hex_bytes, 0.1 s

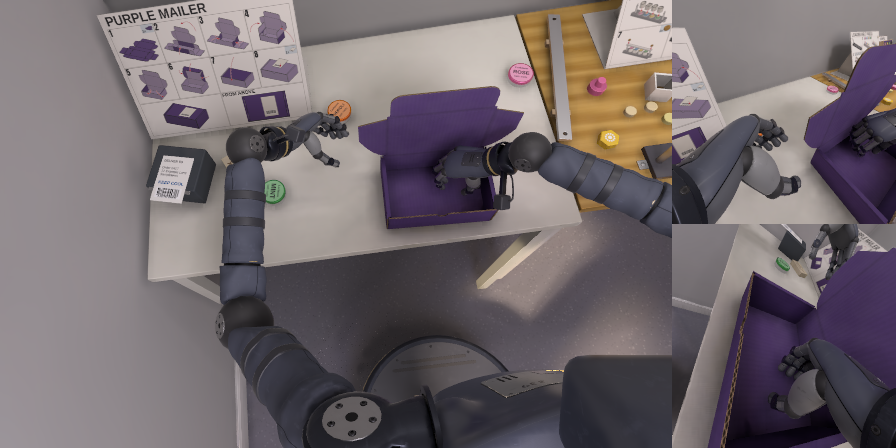R 192 934 423, 0 100 0, -93 0 36, 34, tips 17 21 125, 21 71 125, 4 70 125, -13 70 121, -29 72 109. L -64 822 473, 62 77 -13, -22 1 -98, 56, tips 15 -11 124, 21 -82 125, 4 -82 125, -13 -82 121, -27 -85 109. Base. Camera 1772, -8 94 34, 100 8 0

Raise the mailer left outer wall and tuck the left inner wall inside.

800800800800800800AA07F180E7FF80080080080080080080080080080D80180E7EF74B7F98368B77B16BB800800800800800800800800800800800800800800800800800800
